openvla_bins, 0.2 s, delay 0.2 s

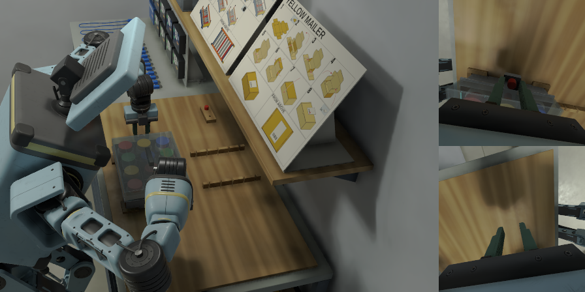R -137 224 1438, -8 78 62, -95 13 -28, 32. L -279 -37 1834, -8 78 62, 95 -12 28, 30. Base. Camera 1208, 8 -78 -62

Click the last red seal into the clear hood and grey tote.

128 128 128 128 128 128 75 132 117 124 128 128 128 84 128 128 128
